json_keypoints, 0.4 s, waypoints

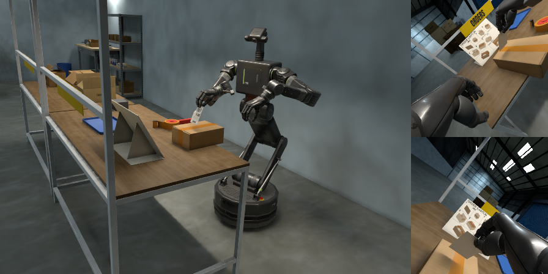R 620 13 1024, 57 -13 -81, 79 -16 59, 0, tips 15 43 124, 21 54 125, 4 54 125, -12 49 121, -28 51 110. L 560 327 1004, 10 -8 -99, -80 58 -12, 34, tips 15 -22 125, 21 -72 125, 4 -71 125, -13 -72 122, -27 -76 109. Base. Camera 2060 1303 1491, -72 -62 -32, -66 75 5
{"right": {"points": [551.0, 27.7, 1121.5, 611.6, 14.2, 1018.3, 627.5, 11.0, 1030.0], "thumb": [15.3, 42.9, 123.8], "index": [21.0, 54.0, 125.2], "middle": [3.9, 53.6, 125.1], "ring": [-12.1, 49.0, 121.2], "little": [-28.0, 50.7, 109.5]}, "left": {"points": [548.6, 336.6, 1123.5, 538.5, 343.3, 1001.0, 582.2, 311.7, 1007.8], "thumb": [14.9, -22.1, 124.8], "index": [21.1, -71.5, 125.2], "middle": [3.7, -71.3, 125.2], "ring": [-12.5, -71.5, 121.6], "little": [-27.1, -75.7, 109.5]}, "base": [0.0, 0.0, 0.000]}

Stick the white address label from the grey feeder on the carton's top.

{"right": {"points": [520.0, 41.0, 1102.5, 600.8, 24.4, 1014.7, 614.1, 21.9, 1029.7], "thumb": [15.3, 53.9, 119.8], "index": [20.8, 46.4, 122.3], "middle": [4.2, 49.8, 123.3], "ring": [-12.1, 48.9, 121.2], "little": [-27.9, 50.7, 109.5]}, "left": {"points": [599.5, 254.7, 1112.8, 598.4, 254.7, 991.0, 625.5, 224.2, 997.8], "thumb": [14.9, -28.4, 124.6], "index": [21.1, -64.9, 125.2], "middle": [3.7, -63.2, 125.2], "ring": [-12.5, -63.4, 121.7], "little": [-27.1, -69.4, 109.5]}, "base": [0.1, -0.4, 0.000]}
